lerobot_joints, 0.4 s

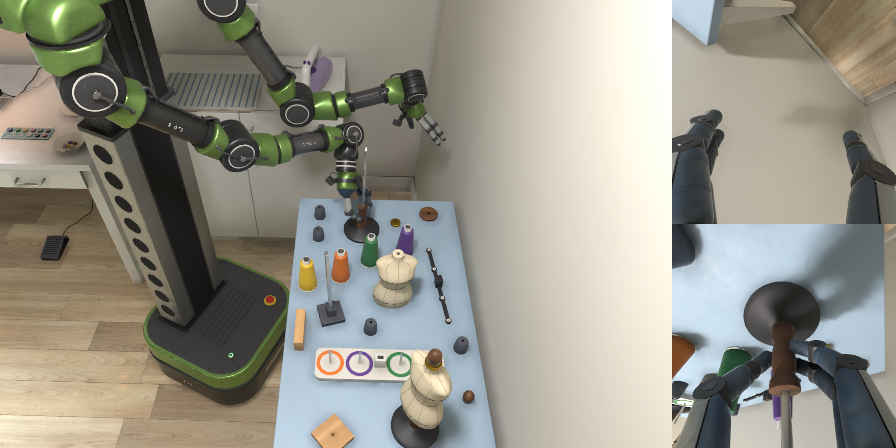R joints -57 38 42 -39 -106 -23, 493 203 854, 42 -3 -91, 5 100 0, 16, tips 0 -19 144, 12 15 146, -12 14 145. L joints 32 20 84 -34 -97 -58, 546 576 917, 40 24 -88, -83 51 -24, 126, tips 0 75 145, 12 -74 147, -12 -74 147. Torso joints 683. Base. Camera 911 -794 1977, -31 60 -74, 89 45 0
{"right_j1.pos": -57.2, "right_j2.pos": 38.2, "right_j3.pos": 41.9, "right_j4.pos": -38.5, "right_j5.pos": -105.9, "right_j6.pos": -22.8, "right_grip.pos": 13, "right_thumb_x.pos": 0.0, "right_thumb_y.pos": -18.8, "right_thumb_z.pos": 144.1, "right_index_x.pos": 11.5, "right_index_y.pos": 14.6, "right_index_z.pos": 145.6, "right_middle_x.pos": -11.5, "right_middle_y.pos": 14.1, "right_middle_z.pos": 145.2, "left_j1.pos": 31.6, "left_j2.pos": 20.1, "left_j3.pos": 84.2, "left_j4.pos": -33.6, "left_j5.pos": -97.4, "left_j6.pos": -57.9, "left_grip.pos": 100, "left_thumb_x.pos": 0.0, "left_thumb_y.pos": 75.2, "left_thumb_z.pos": 145.4, "left_index_x.pos": 11.5, "left_index_y.pos": -74.1, "left_index_z.pos": 146.5, "left_middle_x.pos": -11.5, "left_middle_y.pos": -74.1, "left_middle_z.pos": 146.5, "t1.pos": 683.0, "forward.pos": 0.0, "left.pos": 0.0, "turn_left.pos": 0.0}

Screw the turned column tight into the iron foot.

{"right_j1.pos": -55.0, "right_j2.pos": 21.1, "right_j3.pos": 69.9, "right_j4.pos": -45.9, "right_j5.pos": -84.5, "right_j6.pos": -60.8, "right_grip.pos": 19, "right_thumb_x.pos": 0.0, "right_thumb_y.pos": -22.9, "right_thumb_z.pos": 144.5, "right_index_x.pos": 11.5, "right_index_y.pos": 18.7, "right_index_z.pos": 145.7, "right_middle_x.pos": -11.5, "right_middle_y.pos": 19.0, "right_middle_z.pos": 145.3, "left_j1.pos": 31.5, "left_j2.pos": 20.1, "left_j3.pos": 84.1, "left_j4.pos": -33.6, "left_j5.pos": -97.4, "left_j6.pos": -57.9, "left_grip.pos": 100, "left_thumb_x.pos": 0.0, "left_thumb_y.pos": 75.2, "left_thumb_z.pos": 145.4, "left_index_x.pos": 11.5, "left_index_y.pos": -74.1, "left_index_z.pos": 146.5, "left_middle_x.pos": -11.5, "left_middle_y.pos": -74.1, "left_middle_z.pos": 146.5, "t1.pos": 683.1, "forward.pos": -0.1, "left.pos": -0.3, "turn_left.pos": 0.0}
